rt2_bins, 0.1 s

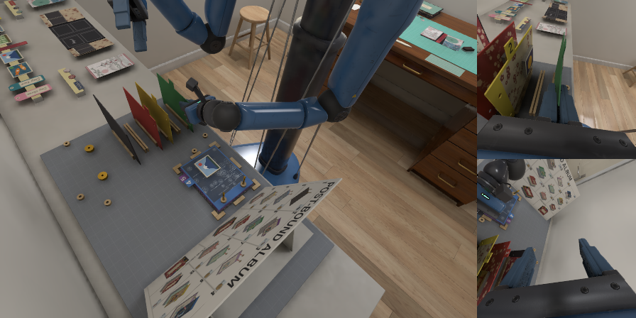R 449 -157 364, 47 76 -45, 38 28 88, 75. L 357 -124 124, 1 -88 -47, -100 -1 0, 6. Base. Camera 651 390 670, -43 -37 -82, -74 67 8

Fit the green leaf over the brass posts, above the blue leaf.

0 128 128 128 128 128 128 52 128 128 130 128 128 128 255 128 128 128
